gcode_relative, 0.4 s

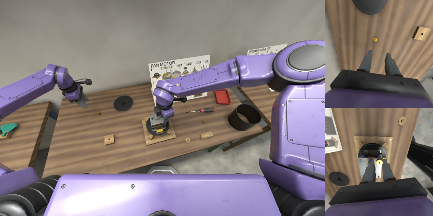R 397 -10 183, 0 0 -100, -89 -46 0, 23. L 502 451 172, 1 0 -100, -97 -26 -1, 38. Base. Head 0 57. Camera 120 0 714, 54 0 -84, 0 -100 0

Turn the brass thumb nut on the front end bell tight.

T1 G91 G1 X0.0 Y-0.2 Z1.1 A0.0 B0.0 C49.5 S22.8
